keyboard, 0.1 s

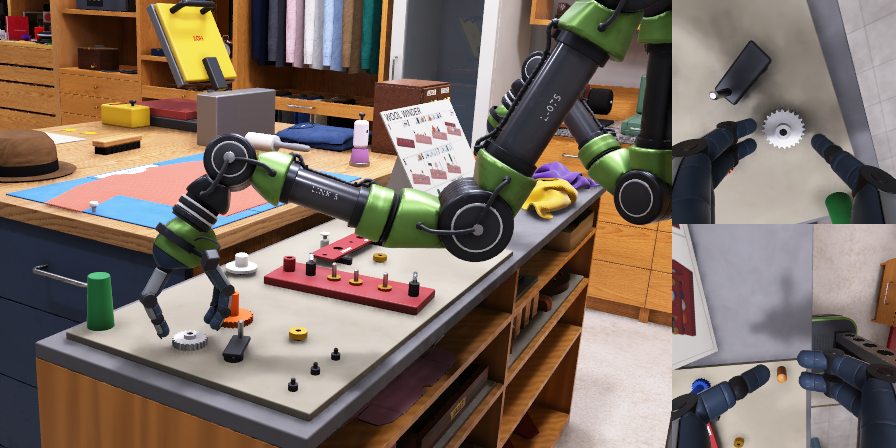R 384 326 1628, 5 100 -3, 88 -5 -47, 25, tips 0 -22 129, 12 21 131, -12 21 131. L -191 434 1010, 2 100 1, -85 3 -52, 56, tips 0 37 146, 12 -36 146, -12 -36 146. Base. Camera 480, 1 27 96, 100 -5 0

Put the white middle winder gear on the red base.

L> f4
